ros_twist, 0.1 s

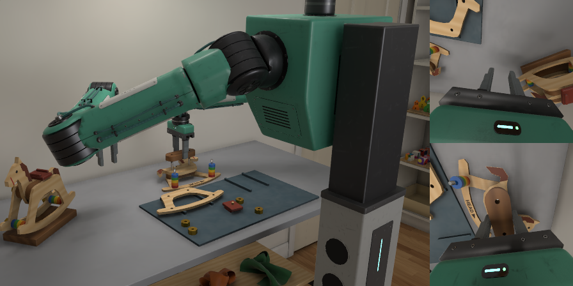R 667 -20 94, 0 0 -100, 100 -1 0, 46. L 561 334 176, 0 -1 -100, 1 100 -1, 34. Base. Camera -684 951 673, 73 -61 -31, -64 -77 2

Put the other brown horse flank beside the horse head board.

right_twist: {linear: {x: 0.000, y: 0.000, z: -0.037}, angular: {x: 0.00, y: 0.00, z: 0.00}}
right_gripper: {position: 0.037}
left_twist: {linear: {x: 0.000, y: 0.000, z: 0.000}, angular: {x: 0.00, y: 0.00, z: 0.00}}
left_gripper: {position: 0.034}
cmd_vel: {linear: {x: 0.000, y: 0.000}, angular: {z: 0.00}}
